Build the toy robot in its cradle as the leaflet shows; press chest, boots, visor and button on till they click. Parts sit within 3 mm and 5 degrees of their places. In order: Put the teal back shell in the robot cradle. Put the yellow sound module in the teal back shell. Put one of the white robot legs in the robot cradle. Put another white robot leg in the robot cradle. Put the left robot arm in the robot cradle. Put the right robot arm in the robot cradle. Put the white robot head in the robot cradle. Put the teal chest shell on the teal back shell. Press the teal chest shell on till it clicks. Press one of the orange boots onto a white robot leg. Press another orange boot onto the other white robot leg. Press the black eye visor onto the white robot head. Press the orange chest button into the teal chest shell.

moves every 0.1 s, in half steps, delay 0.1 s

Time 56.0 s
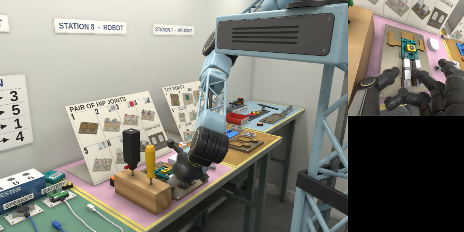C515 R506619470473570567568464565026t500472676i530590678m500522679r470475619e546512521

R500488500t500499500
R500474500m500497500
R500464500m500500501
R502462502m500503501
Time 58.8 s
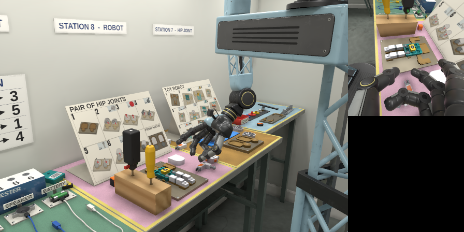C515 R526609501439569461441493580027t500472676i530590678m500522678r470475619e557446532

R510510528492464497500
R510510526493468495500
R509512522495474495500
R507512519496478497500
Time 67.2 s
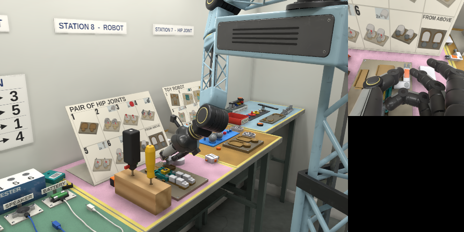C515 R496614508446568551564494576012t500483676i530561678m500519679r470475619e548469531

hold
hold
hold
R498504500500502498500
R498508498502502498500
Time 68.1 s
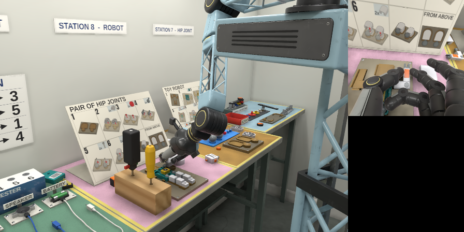C515 R495616508448568552565492576012t500483676i530561678m500519679r470475619e546472531

R500508498
R502508500
R500506500
R500506500
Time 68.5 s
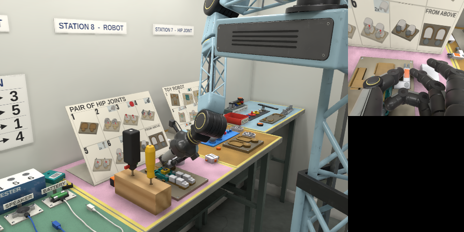C515 R495618508448568552565492576012t500483676i530561678m500519679r470475619e546474530

R500504500
hold
Rt500501500m500494498
Rm500490497
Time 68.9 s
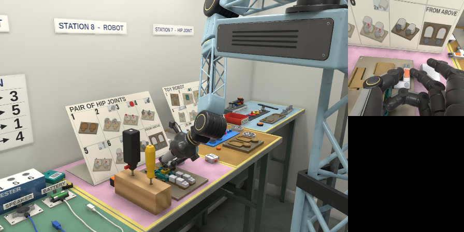C515 R495619508448568552565492576013t500483676i530561678m500519679r470475619e546474530

Rt500498500i500498500m500492497
Rt500488499i500485500m500499498
Rt500491497i500485500m500504498
Rt500492496i500486500m500507499
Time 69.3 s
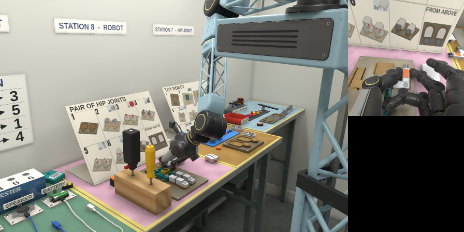C515 R495619508448568552565492576018t500477676i530553678m500518678r470475619e546474530

Rt500495499i500488500m500510501
Rt500499501i500492500m500505501
Rt500501502m500501500
Rt500502502m500498500
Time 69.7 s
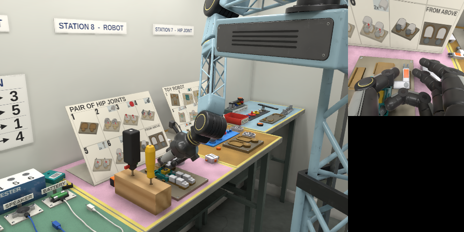C515 R495619508448568552565492576032t500471674i530540678m500527679r470475619e546474530

hold
hold
hold
R500498500
R500488500
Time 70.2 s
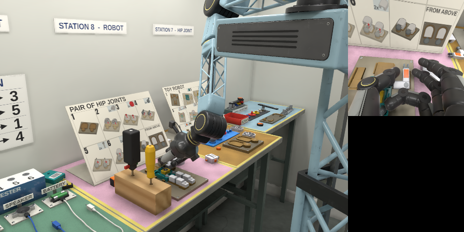C515 R495619508448568552565492576028t500473676i530539678m500525678r470475619e546474530

R500476500
R500470500
R500470498
R505478491
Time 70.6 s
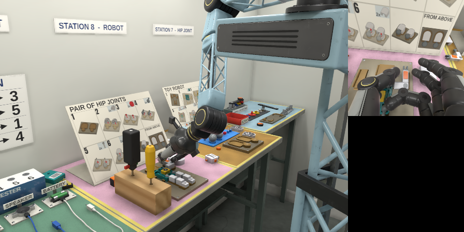C515 R495613508448568552565492576028t500473676i530539678m500525678r470475619e547469531

R511488483
R520496485498496500500
R527498494496490499500
R529496510494484497500
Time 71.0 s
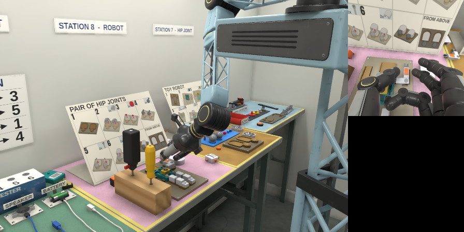C515 R499612505446568549562492578028t500473676i530539678m500525678r470475619e549467531

R529496524492478497500
R529496539491470495500e535438507
R531498547491466493500
R529496553489464490500
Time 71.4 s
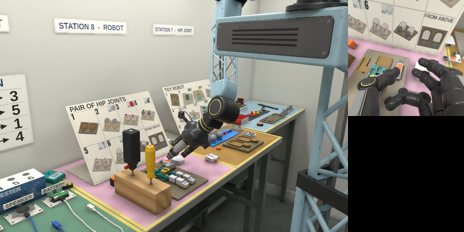C515 R505611512441573535546495589028t500473676i530539678m500525678r470475619e556455533

R527498552490464488500
R524496556490464488500
R522496556490464488500
R520496554492464487500
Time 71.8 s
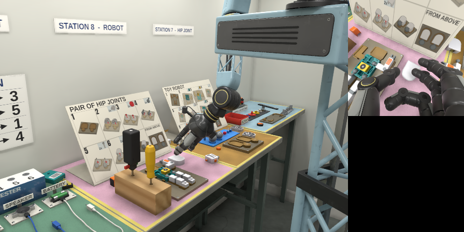C515 R510611522440579514521499598028t500473676i530539678m500525678r470475619e567444534

R519496551494466487500e566476506
R514498543495474491500e564490507
R509498532497482493500e556500506
R505500521497486493500
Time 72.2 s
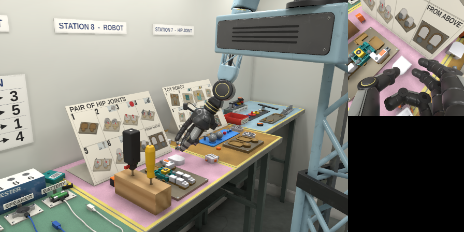C515 R513610530445583500501501600028t500473676i530539678m500525678r470475619e579441535

R503500519499486494500e556510504
R505498521499486496500e550510503
R507498523499488496500e524504502
R505500523499488496500
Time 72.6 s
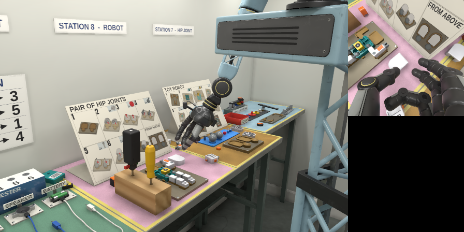C515 R515610535449586494492503600028t500473676i530539678m500525678r470475619e588442536

R503502521499486494500e444480494
R503500521499484494500e421480490
R505500521499484494500e419480488
R506500527499482492500e415486485
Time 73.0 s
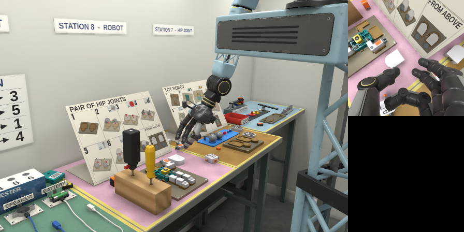C515 R516610539453587488481504598028t500473676i530539678m500525678r470475619e575439534

R507500537500474488500e402490479
R505500549500468486500e387496473
R505502551500466484500e383504469
R503502551502464484500e388514467
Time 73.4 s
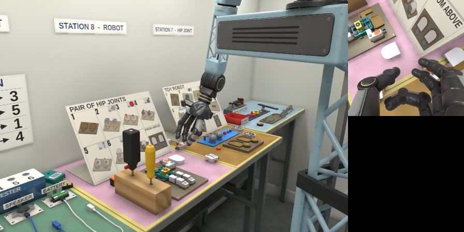C515 R518611548465591478461507592028t500473676i530539678m500525678r470475619e554438530

R501504549502464484500e398524467
R497504546504466484500
R494504542504470486500
R489504535506472489500
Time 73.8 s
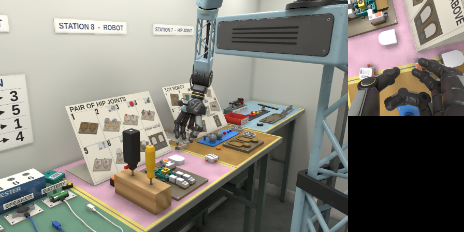C515 R518611558480594473441510580028t500473676i530539678m500525678r470475619e536443524

R486508528506476489500
R481508521505480491500
R476508515503484494500
R475510506503490496500
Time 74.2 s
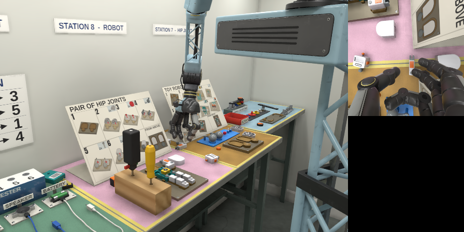C515 R514613563490596474430512570028t500473676i530539678m500525678r470475619e527449520

R478506501
R486504498
R494502497
hold
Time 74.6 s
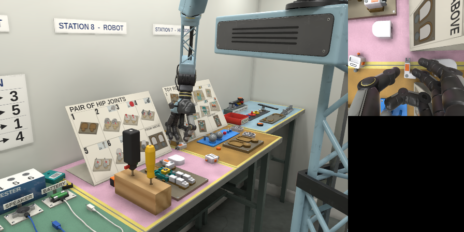C515 R511614563492596474429512569028t500473676i530539678m500525678r470475619e524450519

hold
hold
Rt500496500i500508500m500504500
hold
hold
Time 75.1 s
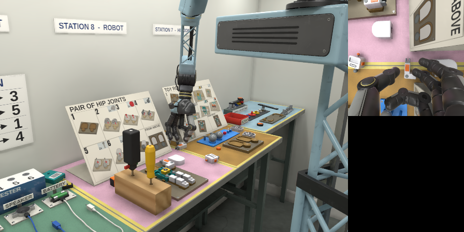C515 R511614563492596474429512569033t500471676i530544678m500527678r470475619e524450519

hold
Ri500501500
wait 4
R496506497
R493514495
R493522495
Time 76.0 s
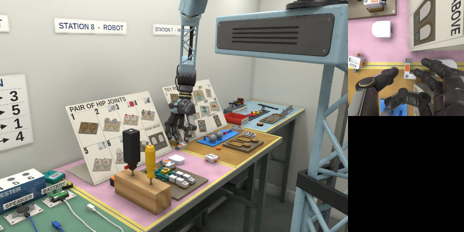C515 R510615562492596474429512569036t500469676i530546678m500529679r470475619e523452519

R494524497
R498524498
R500522500
R500516500
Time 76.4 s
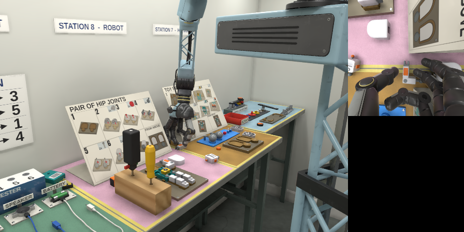C515 R509620562492596474429513569036t500469676i530546678m500529679r470475619e523457519

R500510500
hold
hold
hold
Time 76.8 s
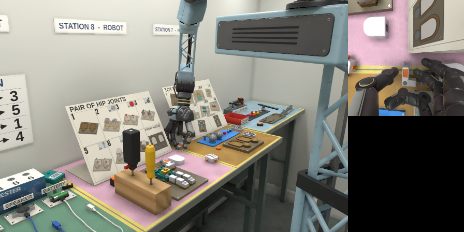C515 R509622562492596474429512569036t500469676i530546678m500529679r470475619e523458519

Rt500514500m500492501
hold
Rm500491500
Rm500491498
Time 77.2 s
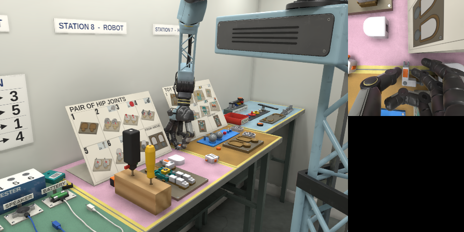C515 R509622562492596474429512569017t500481676i530546678m500521679r470475619e523458519

Rm500493498
Rt500504499m500489497
Rt500506498m500489497
Rt500508497m500489497
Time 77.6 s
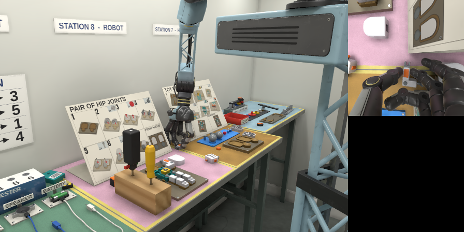C515 R509622562492596474429512569014t500481677i530546678m500518679r470475619e523458519

Rt500509497m500488497
Rt500511496m500487496
Rt500512496m500486495
hold
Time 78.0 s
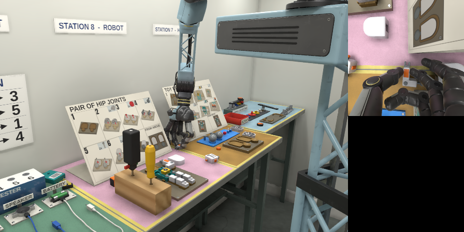C515 R509622562492596474429512569013t500482676i530546678m500519680r470475619e523458519

hold
R500490500
R502476500t500501499m500494498
R506466499m500490496
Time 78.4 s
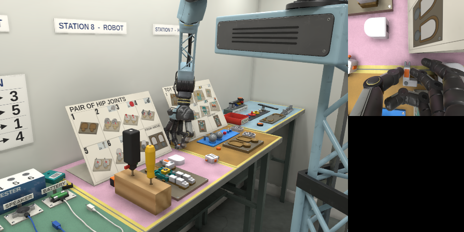C515 R509620562492596474429512569013t500483676i530546678m500519680r470475619e522455518

R513462496m500487495
R524456487500502500500t500503498m500485494
R532444476500508500500t500506497e516430498
R535434457502516500500t500510496m500486494e521408493
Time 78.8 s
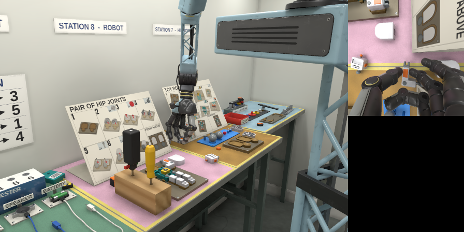C515 R514610559491596475430512571014t500479676i530546678m500516678r470475619e524444518

R529428440502524500500e520396485
R513438427502532500500e515406480
R501454425502536500500e513422480
R489470426502538500500e513438482
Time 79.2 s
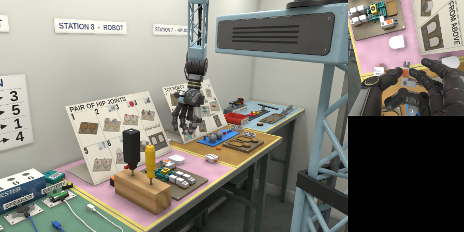C515 R517597545485597481448509585013t500480676i530546678m500516678r470475619e528424514

R482480429504538501500e518450489
R476486428502538500500e521460493
R474492429502538500500e530470502
R473498439502532500500e542480514
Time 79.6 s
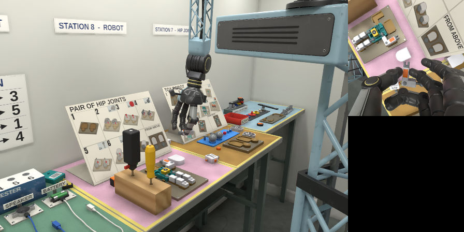C515 R512594530480597488474506596013t500480676i530546678m500516678r470475619e533415513

R475500450502528500500e555492526
R478500456502524500500e575502537
R486504461500518500500e598518549
R488502472500514500500e611530555
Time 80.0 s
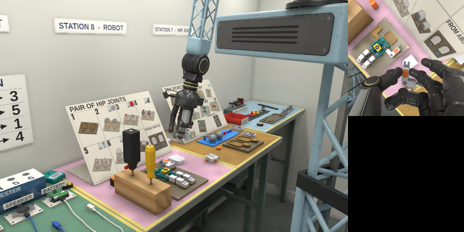C515 R507595520479598494492505600013t500480676i530546678m500516678r470475619e548415520

R489500482500512502500e604536548
R487500476500512500500e597538543
R489498480502510500500
R488500484502510502500
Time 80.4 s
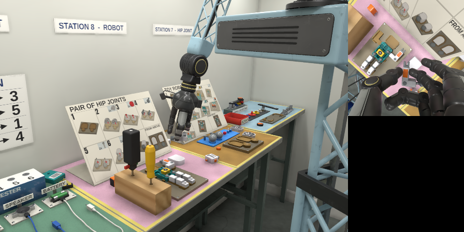C515 R505595516479598496500504600013t500480676i530546678m500516678r470475619e566422528

R485502480502512502500
R475508462502522500500
R464512446504532501500
R453516436504538501500
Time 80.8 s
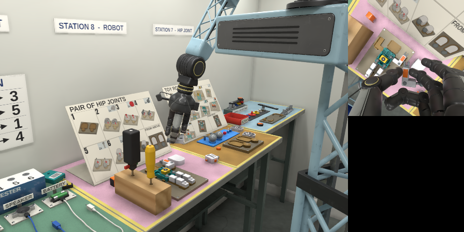C515 R500596509479598501516502599013t500480676i530546678m500516678r470475619e575434533

R451518434506538503500e503596521
R451520434506538503500
R449522436506538501500
R457524449504530501500e481602505
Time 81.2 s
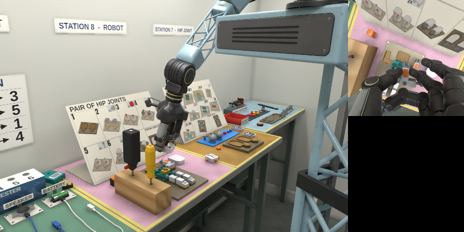C515 R489601496480597511543499590013t500480676i530546678m500516678r470475619e572455536

R467520465502522500500
R476518474502518500500e530626500
R474516474504516501500e539640496
R472520472504516501500e530642486
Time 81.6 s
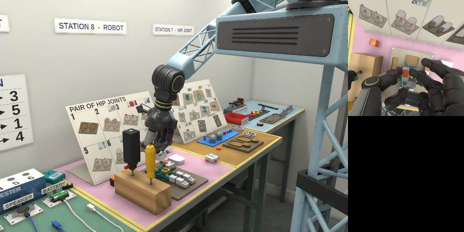C515 R483605489482597515556498583013t500480676i530546678m500516678r470475619e576479537

R470522473502516500500e519630479
R469526479502514500500e508618473
R472528486504510501500e498594473
R477528493504506501500e491564478
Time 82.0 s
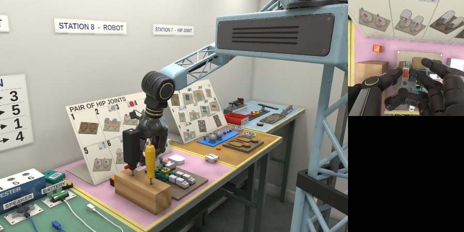C515 R476610485484597518564496577013t500480676i530546678m500516678r470475619e578503532

R484522496
R492514501
R500506502500500502500
R500500500
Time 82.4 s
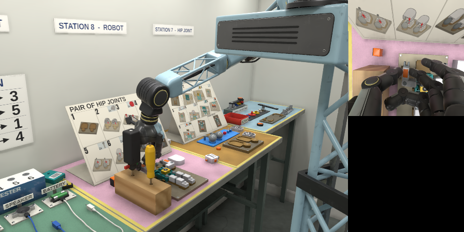C515 R474613485484597519565496576013t500480676i530546678m500516678r470475619e577508530

hold
hold
R502502500
R502506500
R502508498500498500500
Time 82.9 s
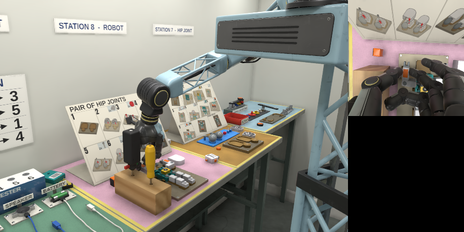C515 R474613485484597519565496576013t500480676i530546678m500516678r470475619e577508530

R502508498498496502500
R502506500498496502500
R504506501498496502500
R502508500
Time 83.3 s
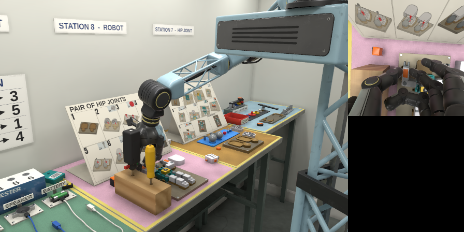C515 R474615485482597517563498578013t500480676i530546678m500516678r470475619e579508530

R502508500498498502500
R502508500
R502508500
R500506500
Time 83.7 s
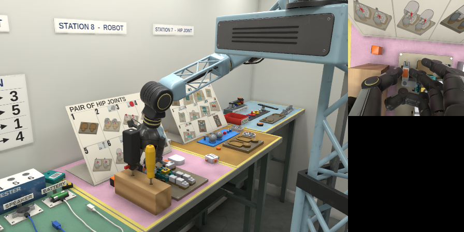C515 R475617485481597516562499578013t500480676i530546678m500516678r470475619e580509530

R498506500
hold
R500500500t500504500m500497500
Rt500506499m500495499
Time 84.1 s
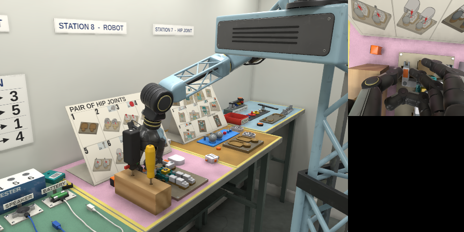C515 R475618485481597516562499578013t500480676i530546678m500517678r470475619e580509530

Rt500509499m500493498
Rt500511498m500489496
Rt500512497m500486495
Rt500513496
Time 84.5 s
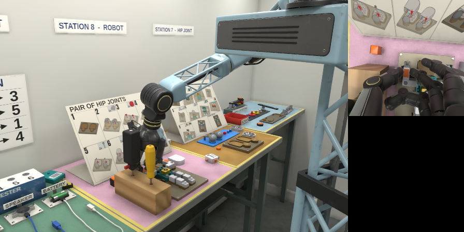C515 R475618485481597516562499578013t500483677i530546678m500519680r470475619e580509530

hold
hold
Rt500488499m500507500
Rt500491497m500508499
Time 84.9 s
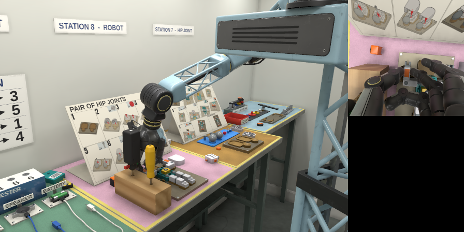C515 R475618485481597516562499578013t500484677i530546678m500520680r470475619e580509530

hold
Rt500490497m500503500
Rt500486499m500499501
Rt500482502m500497501
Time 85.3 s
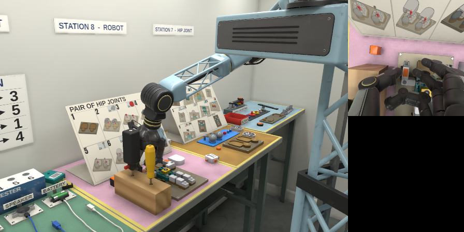C515 R475618485481597516562499578028t500475673i530546678m500527679r470475619e580509530

Rt500482505
Rt500494505m500498500
Rt500506504
Rt500508504
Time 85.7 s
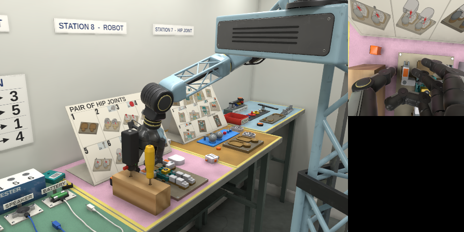C515 R475617485481597516562500578039t500461678i530546678m500524680r470475619e580509530

Rt500514501
Rt500508498m500500499
R500498500t500505496
R502488502t500501497m500501499
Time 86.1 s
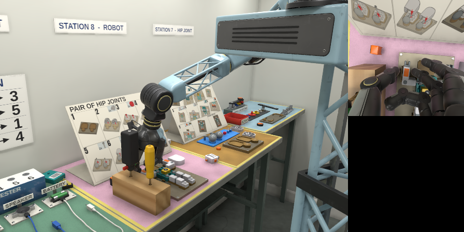C515 R475618485481597516562499578027t500473679i530546678m500524679r470475619e580509530

R503476505t500499498m500501499
R507470505e520500501
R511472508e528504500
R522474513500502500500e536494505
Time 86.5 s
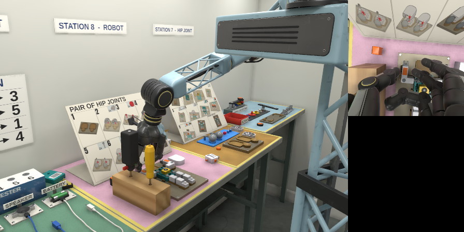C515 R476613486481597516562499579028t500473676i530546678m500524678r470475619e584508530

R533472523502502502500e547484507
R542476529502498502500e566492504
R548478531500492500500e566482504
R546484529503480496500e551464510
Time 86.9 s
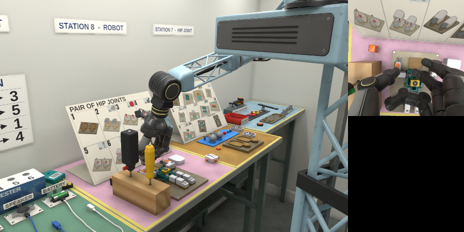C515 R483607490480597516561499579028t500473676i530546678m500524678r470475619e596505531

R542488529503472494500e536442515
R539492526503466494500e528436516
R538490528503464494500e524434514
R539492526501462494500
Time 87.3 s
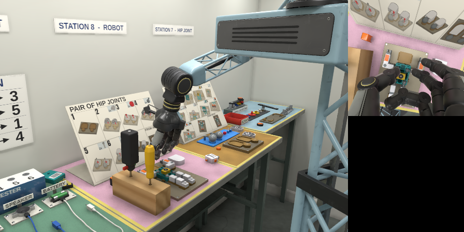C515 R492605496480597515543495590028t500473676i530546678m500524678r470475619e603493534

R539494526499462494500
R538496528497464493500
R540496528495464495500
R542496530492462497500
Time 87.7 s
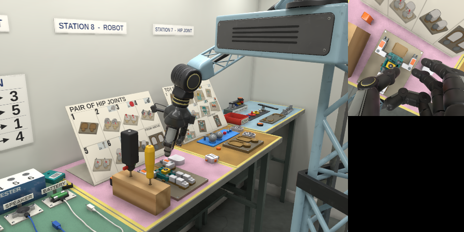C515 R501604502481598509516495598028t500473676i530546678m500524678r470475619e607478536

R546498531490464499500
R548498533486464502500
R549500536483466506500
R547502535484472510500e554462490
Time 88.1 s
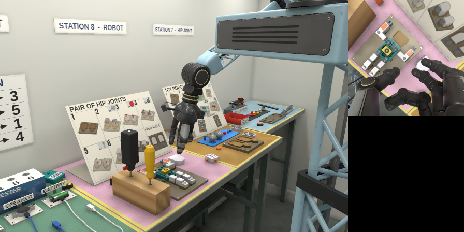C515 R511603508480598496489502599028t500473676i530546678m500524678r470475619e614464535

R544502531484478514500
R542504529485480516500
R538504528487482516500
R539506526489484519500e587536472
